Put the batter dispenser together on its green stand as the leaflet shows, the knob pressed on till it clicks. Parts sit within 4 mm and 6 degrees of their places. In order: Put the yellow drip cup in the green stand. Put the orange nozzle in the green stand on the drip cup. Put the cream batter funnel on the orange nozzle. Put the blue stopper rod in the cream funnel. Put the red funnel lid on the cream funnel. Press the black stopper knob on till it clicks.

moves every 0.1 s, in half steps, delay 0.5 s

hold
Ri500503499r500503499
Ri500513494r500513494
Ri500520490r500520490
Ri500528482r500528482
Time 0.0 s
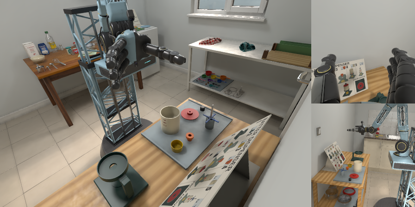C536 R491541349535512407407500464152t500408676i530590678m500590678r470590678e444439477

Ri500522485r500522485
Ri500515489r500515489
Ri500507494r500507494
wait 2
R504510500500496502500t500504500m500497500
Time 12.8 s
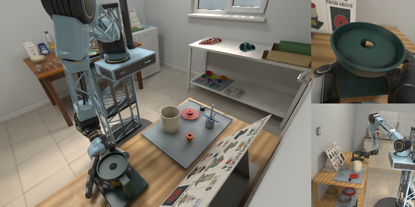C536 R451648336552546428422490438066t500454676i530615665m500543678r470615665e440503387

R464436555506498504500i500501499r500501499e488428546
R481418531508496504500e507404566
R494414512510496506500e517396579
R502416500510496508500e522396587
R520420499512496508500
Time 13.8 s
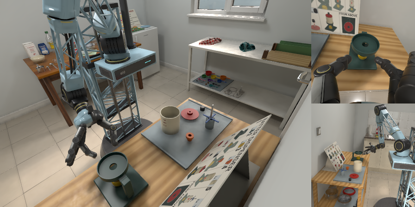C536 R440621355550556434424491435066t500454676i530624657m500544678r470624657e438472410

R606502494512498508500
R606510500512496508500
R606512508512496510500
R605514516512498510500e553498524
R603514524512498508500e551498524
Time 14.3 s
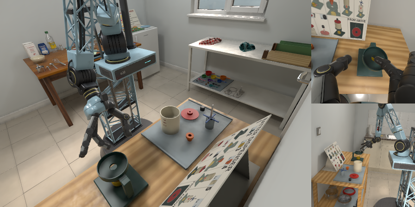C536 R461611353546568443427492432066t500454676i530624657m500544678r470624657e450457430

R599514532512496508500e543498524
R594514542512496510500e537498526
R592512552512496510500e535496527
R588514560512498508500e535496525
R581516565512498508500e535498525
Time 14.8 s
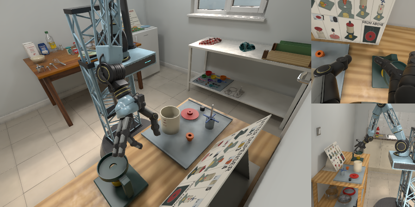C536 R489615356541577452429494430066t500454676i530624657m500544678r470624657e463456436

R577520567512496508500e537504522
R577528567512496508500
R570542561514496509500
R560558550516496511500
R541564534514496511500
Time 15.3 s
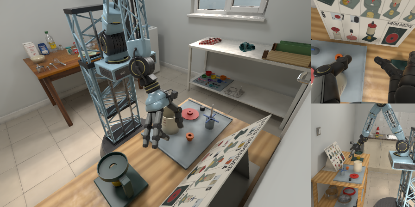C536 R513619370535585462431496427066t500454676i530624657m500544678r470624657e474455443

R521556517510498506500
R508538506508498504500
R500520500
hold
hold
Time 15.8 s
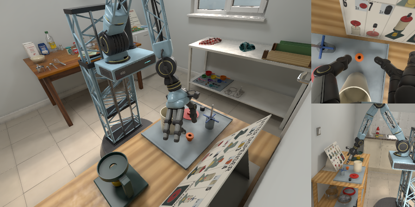C536 R530632384528592473434498425066t500454676i530624657m500544678r470624657e484462440

R500500502
hold
R500500500
R498506500t500503500m500497500
R496520498t500507500m500493500
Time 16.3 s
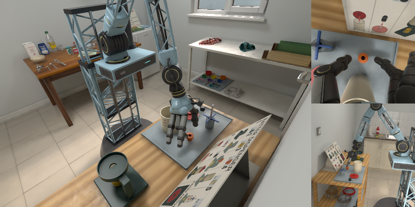C536 R531637385527594477435500424066t500454676i530624657m500544678r470624657e485465435

R496532500t500510500m500490500
R498534500t500512500m500488500
R498530500t500512500m500488500
R500526500t500513500m500488500
R500520500t500502499m500497499e528516503
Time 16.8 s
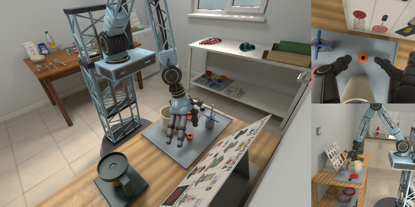C536 R530639385527594477435500424062t500456676i530624657m500541678r470624657e487466435

Rt500504499i500497503m500493498r500497503e518508505
Rt500506498i500493506m500488496r500493506
Rt500508498
Rt500508498i500492506m500488497r500492506
R500500500t500508498i500492506r500492506
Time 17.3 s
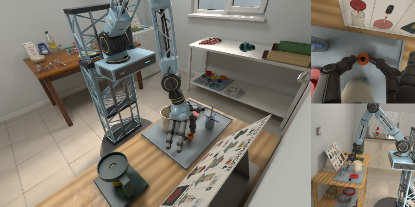C536 R530646385527594477435500424034t500470676i530624657m500528679r470624657e494471433

Ri500492506r500492506
Rt500508498i500492505r500492505
Ri500492505r500492505
Ri500492505r500492505
Ri500492505r500492505
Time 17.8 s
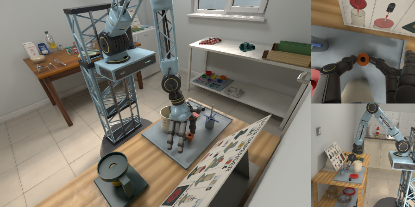C536 R530647385527594477435500424033t500470676i530615665m500526678r470615665e496472434

R500488500
R500462500500502500500
R498434500500506500500
R494410498500512500500
R481408487500518500500
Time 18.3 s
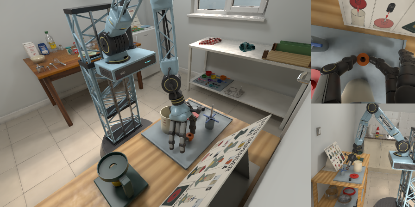C536 R530647385527594477435500424032t500471676i530603673m500526678r470603673e496472434

R455422470500520500500
R434444457502520500500
R418460449502518500500e410478486
R412470444502514500500e420486487
R410476444500512500500e426490487
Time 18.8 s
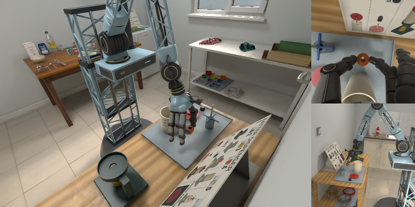C536 R528629384525593474429499430032t500471676i530600675m500526678r470600675e480460439

R410480442500512500500e430494487
R408482442500510500500e434496487
R408484442500508500500e438498487
R408486440500508500500e442500488
R410488442500510500500e442502488
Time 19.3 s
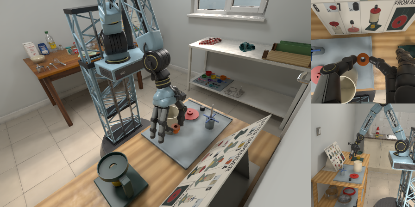C536 R507618371520594471419500442032t500471676i530600675m500526678r470600675e458454438

R408490442500510500500e443506486
R408490442500510500500
R408494442500512500500
R410498442498514500500
R412506446498516500500
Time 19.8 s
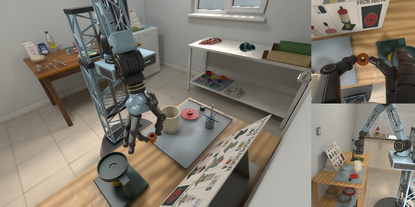C536 R483614356518594470414500449032t500471676i530600675m500526678r470600675e441454434

R424512453500516500500
R451520470500516500500
R479520485498514502500
R494512496498508502500
R498504500
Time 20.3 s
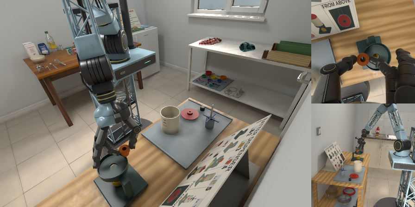C536 R458613341515593468409501460032t500471676i530600675m500526678r470600675e427457430

R498502500
hold
hold
hold
R498508504
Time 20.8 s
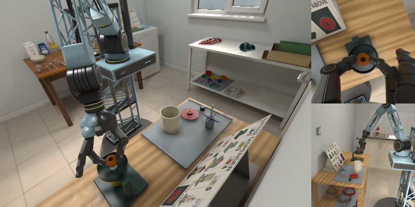C536 R451617336512593466405500468032t500471676i530600675m500526678r470600675e427459426

R498518506
R498524506
R500524504
R502522502
R500520500
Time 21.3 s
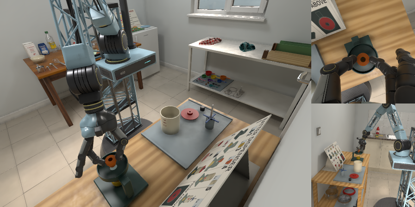C536 R451618336511593466405500468032t500471676i530600675m500526678r470600675e428459426

R500512500
R500506500
hold
hold
R500500500t500506498m500491497
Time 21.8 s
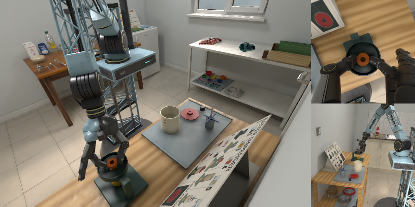C536 R451624337512593466405500468032t500471676i530600675m500526678r470600675e428462422

R500498500t500502499m500497499
Rt500499500m500501500
hold
Rt500499500
Rt500499500m500501500
Rt500497500m500503500
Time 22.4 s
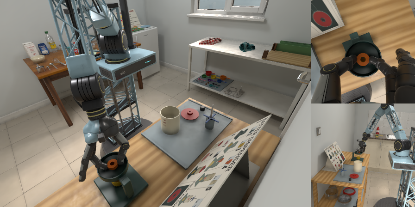C536 R451625337512593466405500468033t500471676i530600675m500527678r470600675e428463421

Rt500494500i500508495m500506500r500508495
Rt500496500i500514491m500504500r500514491
Ri500515490r500515490
R500490500t500498500i500515489m500502500r500515489
R500474500t500495500i500512490m500505500r500512490
R500462502500498500500t500492500i500509493m500508500r500509493
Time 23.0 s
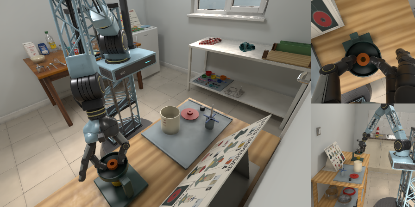C536 R451625337511593466405500468039t500468676i530600675m500530678r470600675e428463421

R502460502500494500500t500490500i500506495m500510500r500506495
R504464504500488500500t500488500m500511500
R506466504500484498500t500488500m500512500e455490522
R515472513500480498500t500487500m500512500e453494518
R531484525500478498500t500487500m500512500
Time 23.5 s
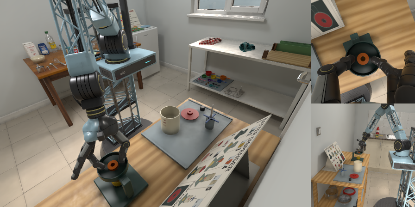C536 R451621337511593466405500468050t500462676i530620660m500536678r470620660e428460425

R545492536500478498500t500487500m500512500
R548496538500478498500t500487500m500512500
R548498540500478498500t500487500m500512500
R550500542500480498500t500488500m500511500
R550498542500480498500m500508499
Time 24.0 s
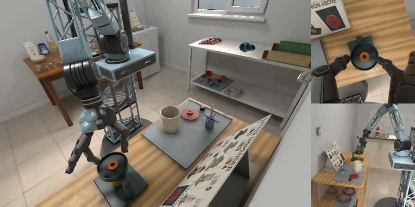C536 R453612339516593468410500456082t500447676i530625657m500552679r470625657e420457430

R548500542500478498500
R544500542500478498500
R542500544500476496500
R542500544498476496500
R540502546500476498500
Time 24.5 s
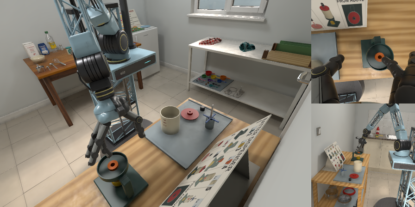C536 R467612350523593471421501439118t500429676i530625657m500570679r470625657e419455433

R542502548500476498500
R542500552500476498500
R538500554500476498500
R538500556500476498500
R538500558500476498500
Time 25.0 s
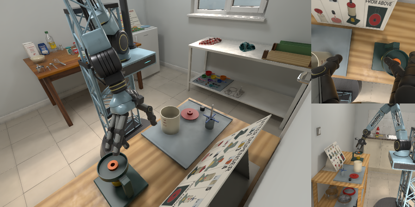C536 R479611362530592476436501423123t500426676i530625657m500573678r470625657e417455434

R538500560500476498500e482506495
R538502560500478498500e484506493
R536502559500480498500e494504496
R536504559500480498500e502502498
R534506559500480498500e502504494
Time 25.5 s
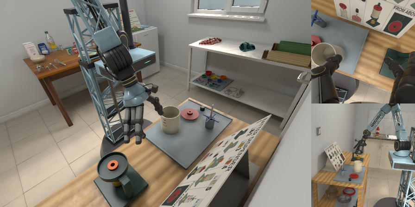C536 R490611376536592483454501411124t500426676i530625657m500573678r470625657e415455435

R532508557500478498500e502506488
R530510555500476498500e503508484
R528512545500476498500e499514478
R521516533500478498500e493520472
R513518525502480498500e489522468
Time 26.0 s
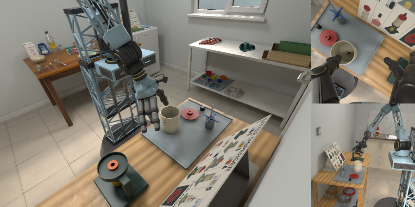C536 R500612392539591489473500404124t500426676i530625657m500573678r470625657e415455435

R509518516500482498500
R506516510500484498500
R504514506500488498500
R500508502500492500500
R500506502500496500500
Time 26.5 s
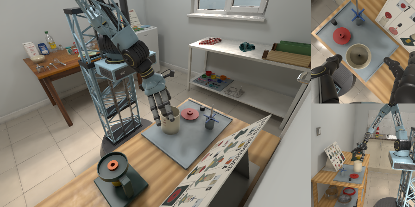C536 R507615404542591497494500400124t500426676i530625657m500573678r470625657e415459429

R502504500500498500500
hold
R500500500
hold
hold
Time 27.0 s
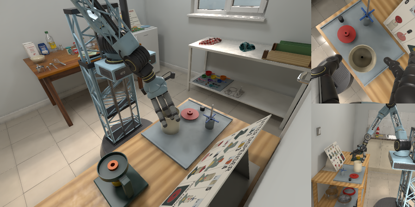C536 R508619406543590502505500400124t500426676i530625657m500573678r470625657e414463424

R500514500t500504499m500496500
R500530500t500508499m500492500
R502534500t500511499m500489500
R500530500t500509500m500489500
R500526500t500507500m500489500
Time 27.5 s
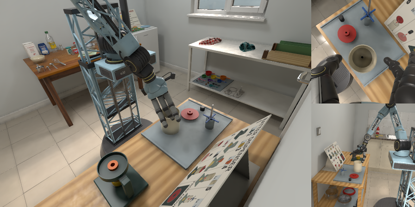C536 R508619406543590503506500400124t500426676i530625657m500573678r470625657e414463424

R500524500t500505500m500494500
R500516500t500506500m500494500
Rt500497501i500499501r500499501
Rt500502501i500494505m500486500r500494505
Rt500509501i500493506m500478499r500493506
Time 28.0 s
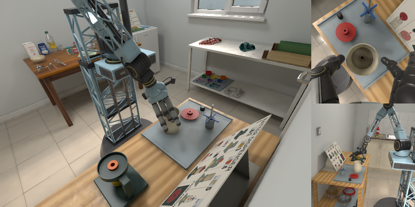C536 R508626406543590503506500400102t500436675i530625657m500561678r470625657e419467418

Rt500513501i500492506r500492506
Rt500519500i500492506m500477498r500492506
Ri500492506r500492506
Rt500518499i500492505r500492505
R500496500t500517499i500492505r500492505
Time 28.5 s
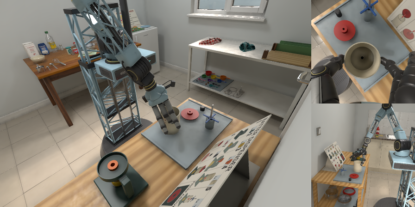C536 R508629406543590503506500400096t500436676i530622659m500554678r470622659e421467416

R500476500500502500500i500492505m500476497r500492505
R500456500500508500500t500515500i500492505r500492505
R494456494500520500500i500492505r500492505
R489468482500530500500i500492504r500492504
R478470461500534500500
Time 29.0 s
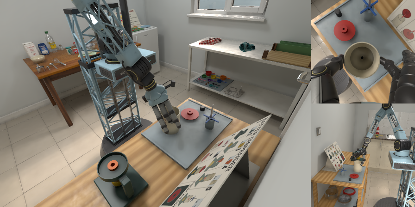C536 R508629406543590503506500400094t500437676i530611667m500554678r470611667e421467416

R466466443500534498500
R457462428500532498500t500516500i500497501r500497501
R453462420500530500500
R455462418500530500500
R455462420500530500500
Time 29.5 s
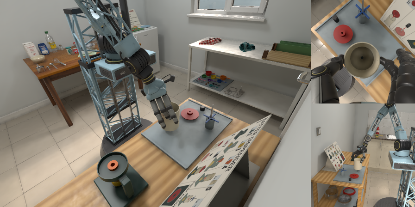C536 R506620403543590495489500401094t500437676i530598675m500554678r470598675e420458428

R451462422500532500500
R451464426498534502500
R453464432498536502500
R453464434498536500500e517482529
R449464436500536500500e517484527
